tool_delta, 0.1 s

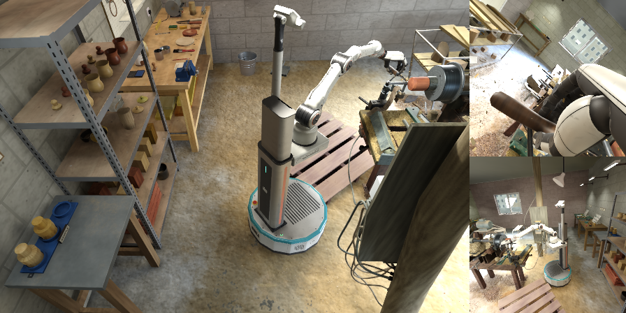R 1085 1116 1856, 39 92 -4, 91 -38 13, 26, tips 22 38 177, 30 86 178, 6 85 178, -18 81 172, -39 83 155. Base. Camera 1387, -4 72 69, 100 5 0

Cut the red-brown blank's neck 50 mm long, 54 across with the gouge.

R495501500500499500485t496529491i499487496m500488495r500498499 B500500500
